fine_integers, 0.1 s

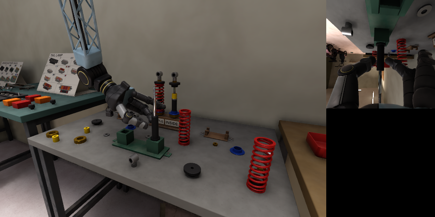R 642 22 120, -2 -82 -57, 100 -4 2, 25, tips 0 -25 175, 30 107 171, 0 23 177, -30 107 171. Camera 141 -244 343, 89 35 -30, 37 -93 0
64208,2189,11964,16827,16031,-8503,2454,0,-2531,17542,3034,10695,17099,0,2252,17718,-3034,10692,17100

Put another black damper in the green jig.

65630,5835,13084,17134,16254,-8265,3872,0,-3201,17539,3034,11984,16122,0,2928,17760,-3034,11982,16124
